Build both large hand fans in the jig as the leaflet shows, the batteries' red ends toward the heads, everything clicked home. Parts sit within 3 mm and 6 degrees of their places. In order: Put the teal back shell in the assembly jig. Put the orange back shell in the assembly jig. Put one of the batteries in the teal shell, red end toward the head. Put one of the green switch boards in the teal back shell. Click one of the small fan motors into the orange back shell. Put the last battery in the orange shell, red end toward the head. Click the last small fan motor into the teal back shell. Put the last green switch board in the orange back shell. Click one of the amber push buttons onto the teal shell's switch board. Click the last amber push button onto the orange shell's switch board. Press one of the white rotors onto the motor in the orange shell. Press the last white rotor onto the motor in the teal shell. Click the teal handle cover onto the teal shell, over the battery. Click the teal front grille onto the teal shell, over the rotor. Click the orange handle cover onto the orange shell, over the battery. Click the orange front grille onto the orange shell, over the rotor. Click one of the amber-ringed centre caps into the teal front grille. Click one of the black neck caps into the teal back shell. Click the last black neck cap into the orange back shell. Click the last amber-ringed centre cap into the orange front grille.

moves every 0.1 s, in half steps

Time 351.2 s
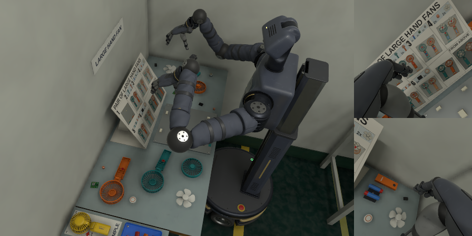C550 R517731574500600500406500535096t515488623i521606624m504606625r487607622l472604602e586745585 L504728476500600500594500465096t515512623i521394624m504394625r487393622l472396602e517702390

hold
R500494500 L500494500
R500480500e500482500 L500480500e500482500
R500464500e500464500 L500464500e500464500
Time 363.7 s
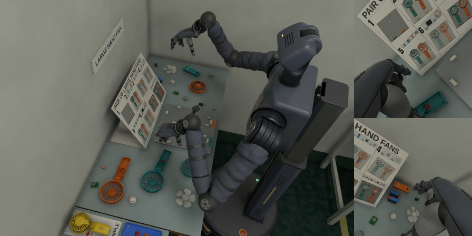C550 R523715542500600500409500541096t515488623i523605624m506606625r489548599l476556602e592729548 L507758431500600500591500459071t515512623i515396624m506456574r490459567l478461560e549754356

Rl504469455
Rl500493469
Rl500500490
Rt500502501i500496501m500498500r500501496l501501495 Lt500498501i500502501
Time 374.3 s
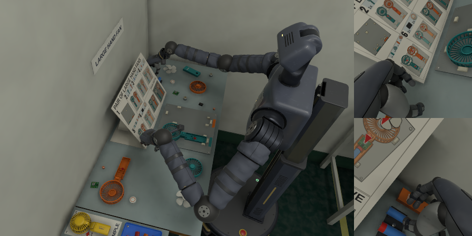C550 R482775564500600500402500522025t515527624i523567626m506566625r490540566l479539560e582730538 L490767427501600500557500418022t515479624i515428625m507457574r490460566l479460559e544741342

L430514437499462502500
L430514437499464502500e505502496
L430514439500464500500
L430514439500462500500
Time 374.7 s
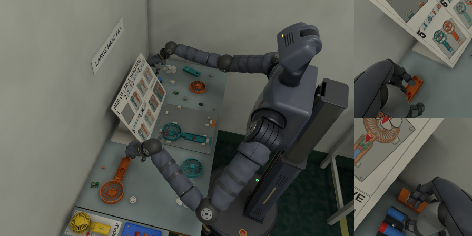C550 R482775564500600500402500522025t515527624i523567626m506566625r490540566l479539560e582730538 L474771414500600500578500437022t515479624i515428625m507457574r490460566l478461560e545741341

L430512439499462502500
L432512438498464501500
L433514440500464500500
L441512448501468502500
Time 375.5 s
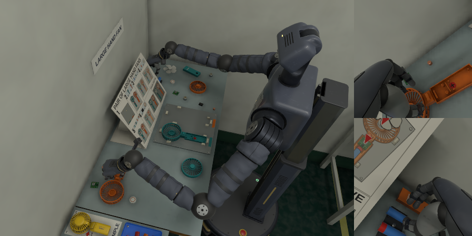C550 R482775564500600500402500522025t515527624i523567626m506566625r490540566l479539560e582730538 L450775393501600500597499476022t515479624i515428625m507457574r490460566l478461560e541741345

hold
L502504499
L502518501501498502500
L502534506
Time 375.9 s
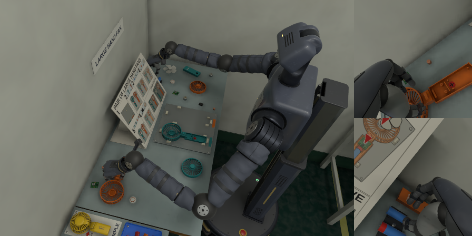C550 R482775564500600500402500522025t515527624i523567626m506566625r490540566l479539560e582730538 L451778393500600500597500477022t515479624i515428625m507457574r490460566l478461560e541741345

L501544504
L502546501
L502538499
L500524500
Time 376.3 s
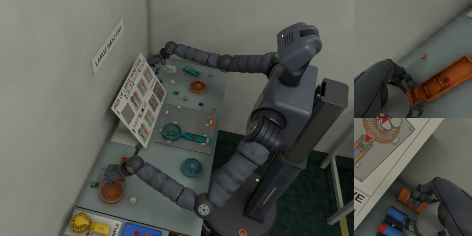C550 R482775564500600500402500522025t515527624i523567626m506566625r490540566l479539560e582730538 L451787394500600500597500477022t515479624i515428625m507457574r490460566l478461560e543744347

L500512500
hold
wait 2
Lt500494500i500505500
hold
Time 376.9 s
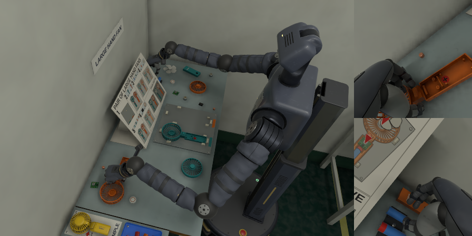C550 R482775564500600500402500522025t515527624i523567626m506566625r490540566l479539560e582730538 L451788394500600500597500477020t515478624i515429625m507457574r490460566l478461560e544745347

Li500505500
Lt500495500i500505500
Li500505500
Lt501500500i500503500
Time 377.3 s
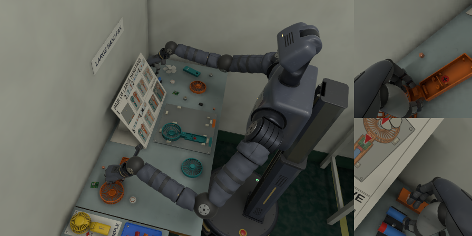C550 R482775564500600500402500522025t515527624i523567626m506566625r490540566l479539560e582730538 L451788394500600500597500477012t515473625i515434626m507457574r490460566l478461560e544745347

Lt501493498i501507498m500500499r500500499l500499499
Lt501485495i502514495m500500497r500500497l501500497
Lt502479493i503519493l501499497
Lm500500497r500500497
L506488500500502500500m500500497r500500497l501500497
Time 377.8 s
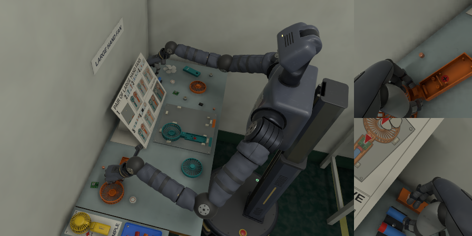C550 R482775564500600500402500522025t515527624i523567626m506566625r490540566l479539560e582730538 L451788394500600500597500477010t515471624i515436625m507457572r490460563l479461557e544745347

L512466499500504500500m500500497l500500498
L535456492500510500500m500500497r500500497l500500498
L570460482500522500500m500500497r500499497l500500498
L595472483499530498500
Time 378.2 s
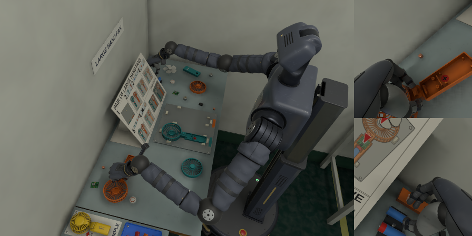C550 R482776565500600500402500522025t515527624i523567626m506566625r490540566l479539560e582730538 L459780392499600500595501468010t515471624i515436625m507456567r490460559l479460554e548741338

L605480491499532498500t501481494m500500497r500499498l500499498
L603486512500534500500
L595490540500534500500
L583492564501532498500i503519494m500499498r500499499l500499499
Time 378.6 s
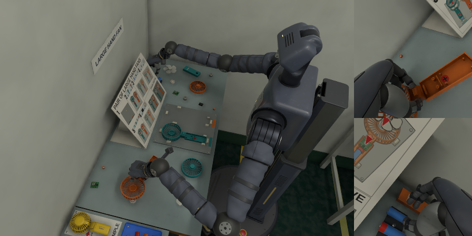C550 R482775564500600500402500522025t515527624i523567626m506566625r490540566l479539560e582730538 L481777394499600500584501445010t515471624i515436625m507456564r490459557l478459552e559734325

L570494578501532498500
L560496587499534498500
L552496593499534498500r499499499
L548496596502532499500
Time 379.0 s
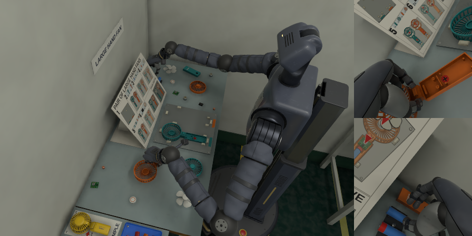C550 R482775564500600500402500522025t515527624i523567626m506566625r490540566l479539560e582730538 L494776410500600499570500428010t515471624i515436625m507455563r490458557l478459551e556737329

L546496597502532499500
L546496597500532500500
L546496597500532500500
L546496597502532499500
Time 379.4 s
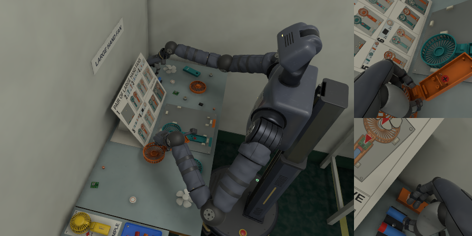C550 R482775564500600500402500522025t515527624i523567626m506566625r490540566l479539560e582730538 L506775434500600499547500412010t515471624i515436625m507455563r490457556l478459551e549745342

L546496597502532499500
L546496597500532500500
L546496597500532500500
L546496595502532499500e479522587
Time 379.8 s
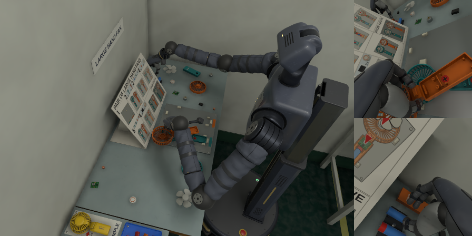C550 R482775564500600500402500522025t515527624i523567626m506566625r490540566l479539560e582730538 L517774456500600500524500403010t515471624i515436625m507455563r490457556l478459551e542751360

L546496595502532499500
L546496597500532500500
L546498597500532500500
L545506593502532499500
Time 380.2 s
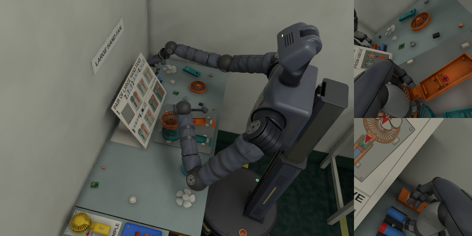C550 R482775564500600500402500522025t515527624i523567626m506566625r490540566l479539560e582730538 L527774477500600499499499400010t515471624i515436625m507455563r490457556l478459551e538753381

L543520585502530499500
L533530565500526500500
L517538537500518500500
L506532515502510499500
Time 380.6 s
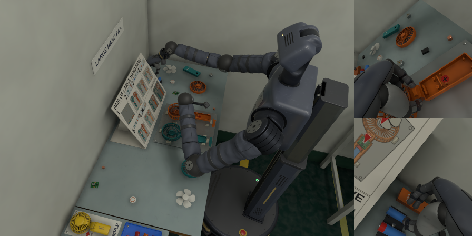C550 R482775565500600500402500522025t515527624i523567626m506566625r490540566l479539560e582730538 L534779491500600499481499402010t515471624i515436625m507455563r490457556l478459551e538753394

L503516503
hold
hold
hold
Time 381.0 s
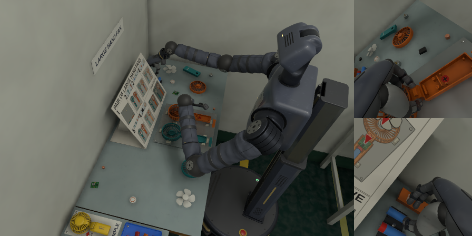C550 R482775564500600500402500522025t515527624i523567626m506566625r490540566l479539560e582730538 L535782492500600500478500402010t515471624i515436625m507455563r490457556l478459551e539754394

hold
R500518500 L499504498
R501536502 L499510498
R501546502 L499512498
